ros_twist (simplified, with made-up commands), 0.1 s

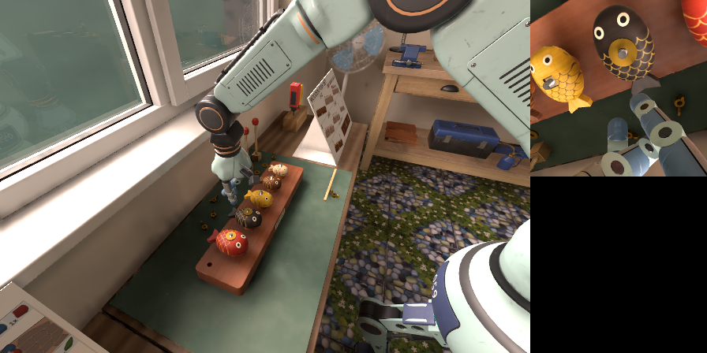R 556 -45 149, 0 -12 -99, 83 56 -7, 30, tips 0 33 130, 13 13 156, -16 8 155. Base. Camera 291 363 592, 32 -71 -63, -92 -40 -1

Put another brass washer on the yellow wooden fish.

twist: {linear: {x: 0.000, y: 0.000, z: 0.000}, angular: {x: 0.00, y: 0.00, z: 0.00}}
gripper: {position: 0.030}
thumb: {thumb_x: 0.000, thumb_y: 0.000, thumb_z: 0.000}
index: {index_x: 0.000, index_y: 0.000, index_z: 0.000}
middle: {middle_x: 0.000, middle_y: 0.000, middle_z: 0.000}
cmd_vel: {linear: {x: 0.000, y: -0.033}, angular: {z: 0.00}}
